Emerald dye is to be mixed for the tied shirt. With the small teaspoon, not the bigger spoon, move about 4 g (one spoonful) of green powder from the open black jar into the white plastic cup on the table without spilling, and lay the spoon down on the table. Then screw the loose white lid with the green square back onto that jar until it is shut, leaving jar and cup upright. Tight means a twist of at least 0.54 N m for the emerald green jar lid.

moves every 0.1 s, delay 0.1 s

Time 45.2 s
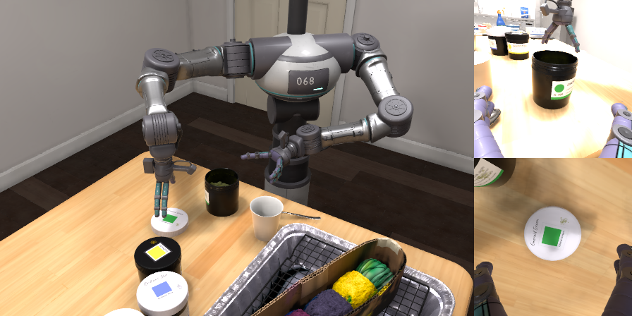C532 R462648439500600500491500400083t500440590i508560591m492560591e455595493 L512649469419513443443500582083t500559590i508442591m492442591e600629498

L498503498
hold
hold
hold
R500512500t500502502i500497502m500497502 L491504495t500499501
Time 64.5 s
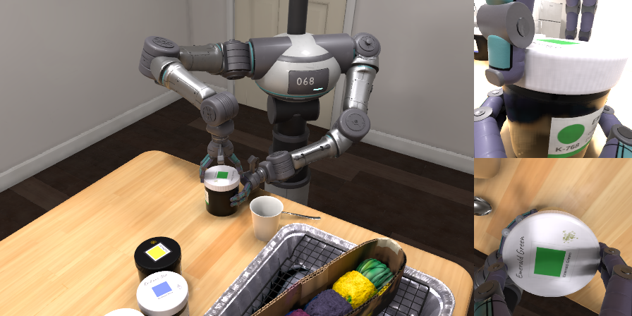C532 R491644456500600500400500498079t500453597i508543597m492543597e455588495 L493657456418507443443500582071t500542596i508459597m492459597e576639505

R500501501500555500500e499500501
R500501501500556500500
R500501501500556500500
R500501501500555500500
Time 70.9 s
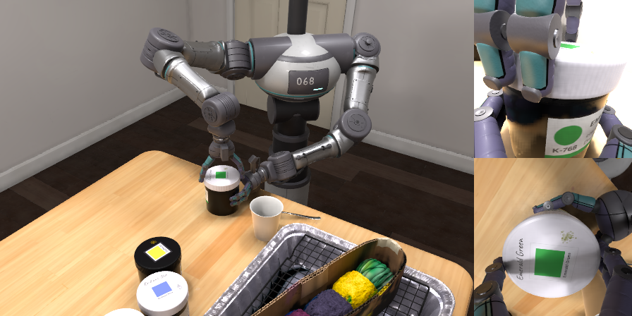C532 R492645456500600500598500521083t500450596i508544597m492545596e457584495 L493656457416508446446500584075t500544596i508457597m492457597e577639504

Rt500501501 Lt500512496
Rt500498499i500503500m500504500 L500500500t500505499i500496499m500496499
Rt500493497i500510498m500508498 Lt500501500m500500499
Rt500492495i500508497 Lt500498501i500501500m500501500
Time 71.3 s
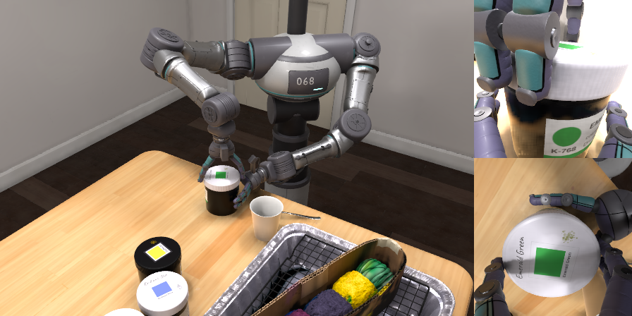C532 R492645456500600500598500520083t500448595i508547596m492548596e457584495 L493656456417508445445500584083t500556593i508446595m492446594e577639504

Rt500496497m500505498
Rt500501500i500501499
hold
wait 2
R500500500501495500500 L504498503
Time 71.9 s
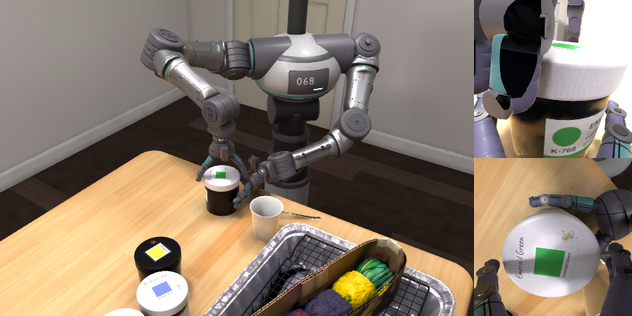C532 R492645456500600500598500520083t500445593i508555594m492554594e457584495 L493656456417508445445500584083t500553594i508447595m492447594e577639504

R500500500502482501500 L514496509
R500500500503468503500 L523495514
R500500500504457504500 L528494518
R500500500505451505500 L530491520
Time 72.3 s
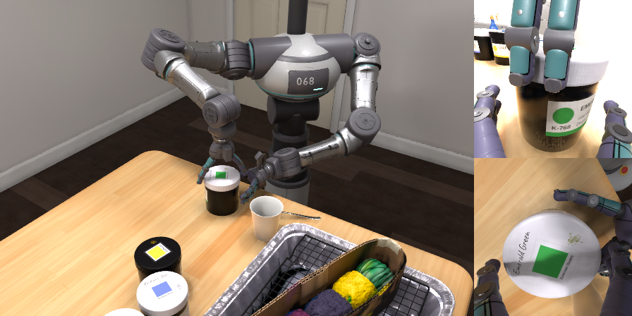C532 R492645456498600503590501544083t500445593i508554594m492554594e458584494 L499655460417508445445500584083t500553594i508447595m492447594e585637502

R501500500506449508500 L531484520
R501500500505449512500 L530477519
R501500501504450516500 L529471519
R501500501502451519500 L527469518
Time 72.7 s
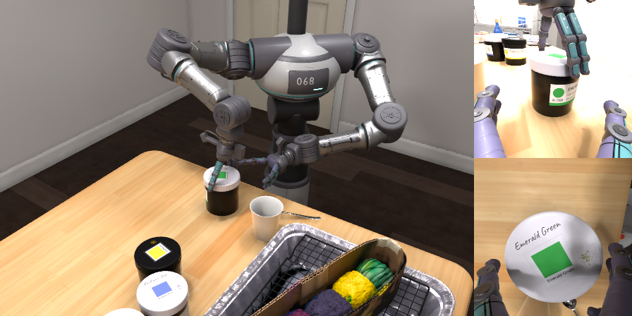C532 R492645456483598504536502593083t500445593i508554594m492554594e463582490 L512649468417508445445500584083t500553594i508447595m492447594e601632499

R501500501498452521500 L522474515
R500501502493453522500e510493497 L514482510
R500501502489455522500 L506491505
R500501502488459521500
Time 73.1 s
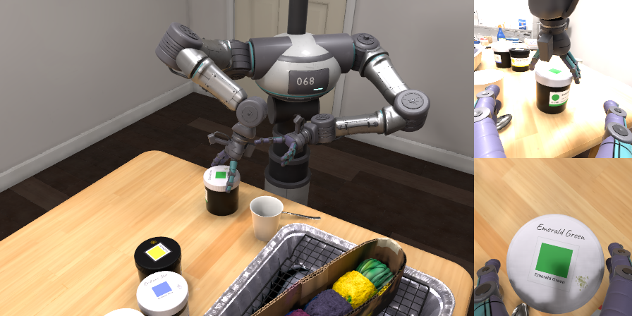C532 R492645456458588479464504593083t500445593i508554594m492554594e468579488 L521638474417508445445500584083t500553594i508447595m492447594e611623499

R500500502490467517500
R501500501493477511500
R500500501496489505500
hold
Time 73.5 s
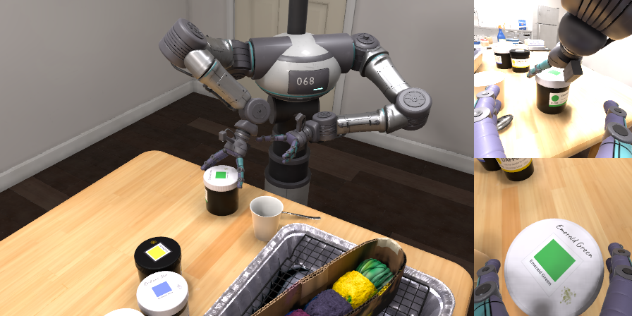C532 R492645456457572446423501564083t500445593i508554594m492554594e471577487 L522638474417508445445500584083t500553594i508447595m492447594e612623499

R500499500
hold
Rt500505503i500495502m500497502
R500500500t500509503i500492503m500494503
Rt500511502i500489502m500490502
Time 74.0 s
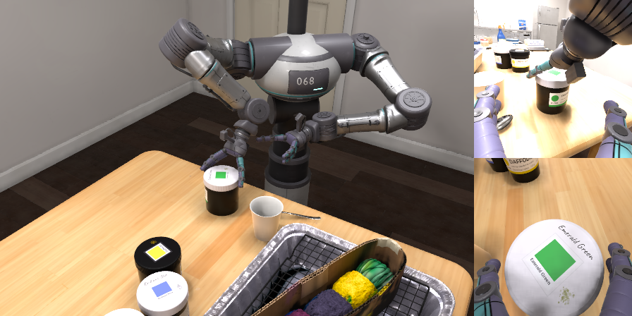C532 R492645456457571444421501562083t500446594i508554594m492554594e471577487 L522638474417508445445500584083t500553594i508447595m492447594e612623499

Rt500510501i500490501m500489501
Rt500503500i500494500m500489500
Rt500506504i500491503m500493503
Rt500524505i500479504m500482505
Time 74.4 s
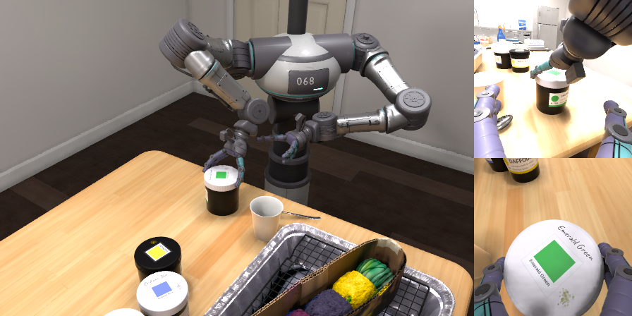C532 R492646456457571444421501562081t500453595i508545596m492545596e471577487 L522638474417508445445500584083t500553594i508447595m492447594e612623499

Rt500542501i500468502m500471503
Ri500467501m500469502
Rt500544498i500465498m500466499
Rt500542498i500464498
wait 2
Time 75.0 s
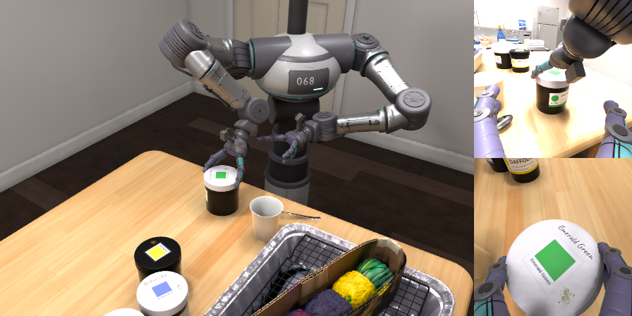C532 R492645456457571444421501562079t500455597i508545597m492545597e471577487 L522638474417508445445500584083t500553594i508447595m492447594e612623499

R499490500
R497480499
R489479493
R479485486e478500517
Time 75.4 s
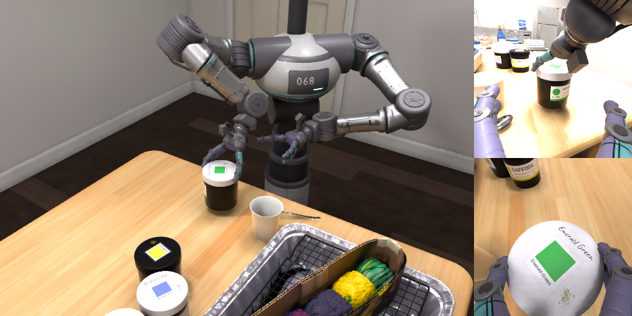C532 R491640456457571444421501562079t500455597i508544597m492545597e469574490 L522638474417508445445500584083t500553594i508447595m492447594e612623499

R470492481
R465497478
R464499476
R464499476
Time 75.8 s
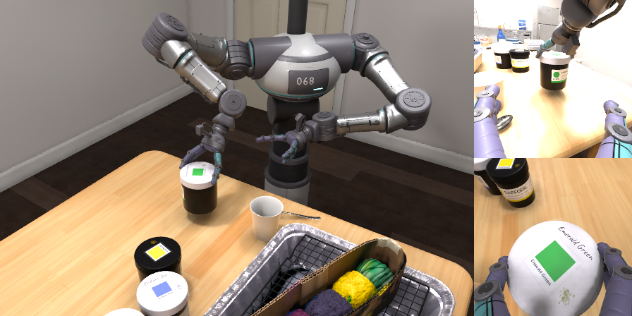C532 R478638447457571444421501562079t500455597i508544597m492545597e459576497 L522638474417508445445500584083t500553594i508447595m492447594e612623499

R464499477
R464499477
R464499477
R464499477
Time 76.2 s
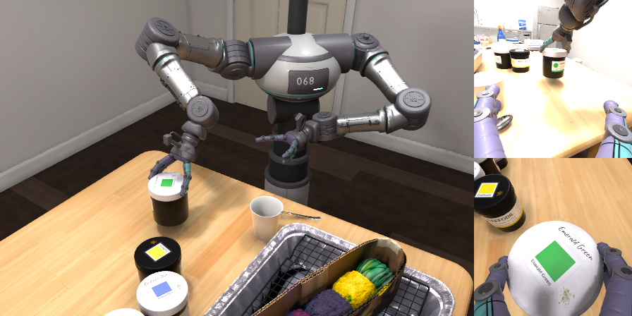C532 R462638436457571444421501562079t500455597i508544597m492545597e454580501 L522638474417508445445500584083t500553594i508447595m492447594e612623499

R464499477
R464499476
R464499476
R464499477
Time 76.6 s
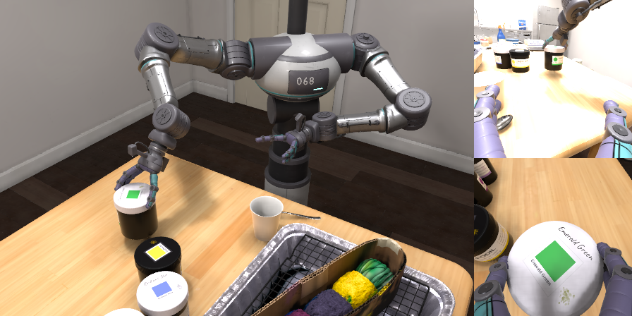C532 R446638426457571444421501562079t500455597i508544597m492545597e453583500 L522638474417508445445500584083t500553594i508447595m492447594e612623499

R464499477
R464499477
R468501479
R473504482500500501500
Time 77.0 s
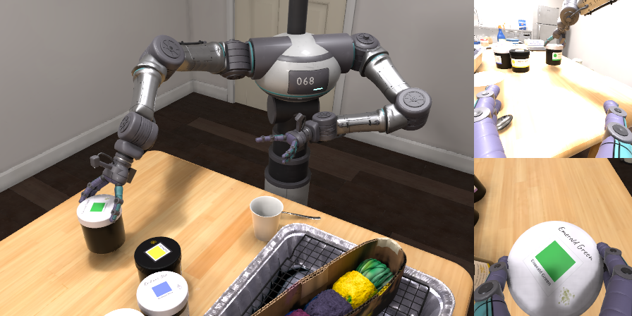C532 R431638416457571444421501562079t500455597i508544597m492545597e457588493 L522638474417508445445500584083t500553594i508447595m492447594e612623499

R484510490
R493515496
R498514499
R500511500
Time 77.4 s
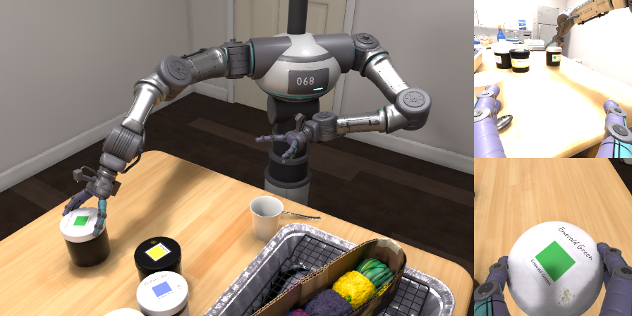C532 R425643412457571444421501562079t500455597i508544597m492545597e461597487 L522638474417508445445500584083t500553594i508447595m492447594e612623499

R500506501
hold
Rt500541499i500463498
hold
R500499500500500500500
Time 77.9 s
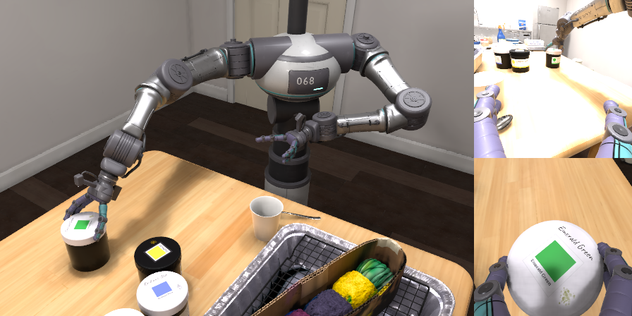C532 R425645412457570443421501562079t500455597i508544597m492545597e461599487 L522638474417508445445500584083t500553594i508447595m492447594e612623499

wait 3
R500500500t500535501i500468500m500470501
R500501500t500515503i500487502m500488502
R500502501t500499500i500500501m500500501
R500501501501500500500i500501500m500501500
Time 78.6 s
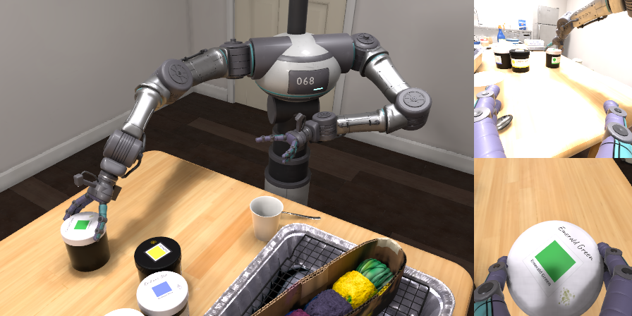C532 R425645412457570443421502562081t500454597i508545596m492545597e461599487 L522638474417508445445500584083t500553594i508447595m492447594e612623499

R500501500
Rt500500501i500500501m500500501
Rt500499501i500501501m500501501
Rt500495499i500506499m500505499
